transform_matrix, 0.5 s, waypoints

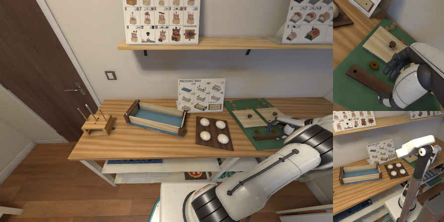R 481 -604 955, 0 0 -100, 99 11 0, 48, tips 21 32 176, 34 101 178, 8 101 178, -14 57 94, -31 55 85. Base. Head 0 44. Camera 23 153 1615, 72 0 -69, 0 -100 0
matrix: -0.110 0.994 -0.003 0.481 0.994 0.110 -0.001 -0.604 0.000 -0.003 -1.000 0.955; gripper: 0.048; thumb: 0.021 0.032 0.176; index: 0.034 0.101 0.178; middle: 0.008 0.101 0.178; ring: -0.014 0.057 0.094; little: -0.031 0.055 0.085
base: 0.000 0.000 0.000
head: 0.001 0.767

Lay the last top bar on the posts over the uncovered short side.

matrix: -0.110 0.994 0.002 0.481 0.994 0.110 0.004 -0.604 0.003 0.003 -1.000 0.907; little: -0.030 0.055 0.085
